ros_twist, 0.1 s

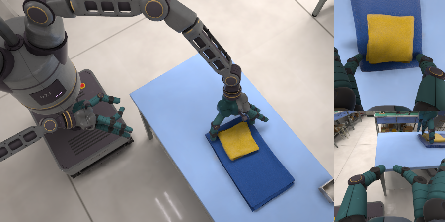R 381 256 895, 9 92 -37, 100 -9 1, 25, tips 0 -28 232, 37 164 207, 0 25 234, -37 160 211. L 790 686 826, 39 -12 -91, -18 -98 5, 192, tips 0 112 232, 37 -164 207, 0 -109 234, -37 -164 207. Camera 1093 176 2396, -34 17 -93, 54 84 -5

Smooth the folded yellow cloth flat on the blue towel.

right_twist: {linear: {x: 0.000, y: 0.000, z: 0.000}, angular: {x: 0.00, y: 0.00, z: 0.00}}
right_gripper: {position: 0.025}
right_thumb: {thumb_x: 0.000, thumb_y: 0.000, thumb_z: 0.000}
right_index: {index_x: 0.000, index_y: 0.000, index_z: 0.000}
right_middle: {middle_x: 0.000, middle_y: 0.000, middle_z: 0.000}
right_ring: {ring_x: 0.000, ring_y: 0.000, ring_z: 0.000}
left_twist: {linear: {x: -0.004, y: -0.014, z: 0.010}, angular: {x: 0.00, y: 0.00, z: 0.00}}
left_gripper: {position: 0.192}
left_thumb: {thumb_x: 0.000, thumb_y: 0.000, thumb_z: 0.000}
left_index: {index_x: 0.000, index_y: 0.000, index_z: 0.000}
left_middle: {middle_x: 0.000, middle_y: 0.000, middle_z: 0.000}
left_ring: {ring_x: 0.000, ring_y: 0.000, ring_z: 0.000}
